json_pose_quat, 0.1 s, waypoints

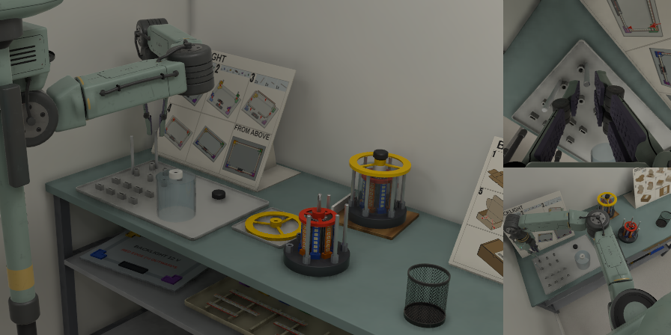R 755 225 119, 0 0 -100, 71 -71 0, 19. Camera -604 -1301 827, 70 61 -37, 67 -75 2
{"arm": {"position": [0.755, 0.225, 0.119], "rotation": [0.002, 0.923, 0.384, 0.000], "gripper": 0.019}}

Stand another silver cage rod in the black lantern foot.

{"arm": {"position": [0.753, 0.224, 0.108], "rotation": [0.000, 0.924, 0.383, 0.003]}}
